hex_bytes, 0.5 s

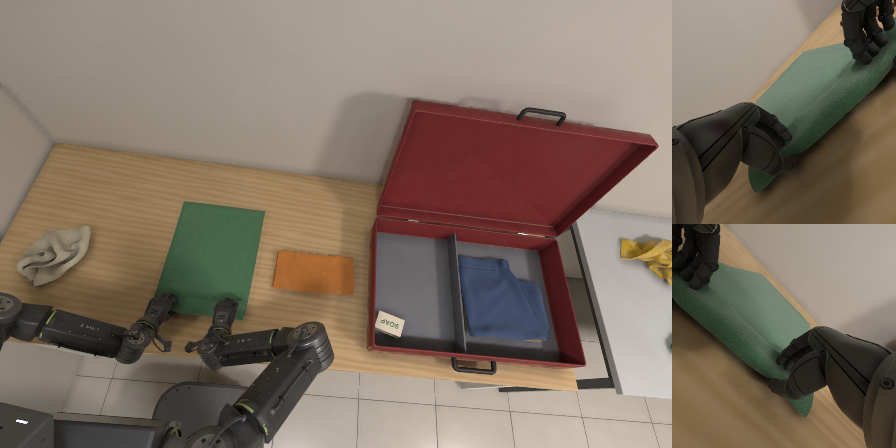R -221 1167 252, -1 97 26, -2 -26 97, 21, tips 13 23 104, 18 56 105, 3 57 105, -11 56 103, -23 57 91. L -381 1167 260, 4 97 25, -17 25 -95, 20, tips 13 -24 104, 18 -56 105, 3 -56 105, -11 -56 102, -23 -57 92. Base. Camera 1965, 11 89 45, 99 -12 0

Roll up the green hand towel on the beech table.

800800800800800800FFF8279307717F77347C680B76C7E58007C48017FF7D2800800800800800800800FFF8236AC7667F78DE7C18008887D48008488017FF852801800800800
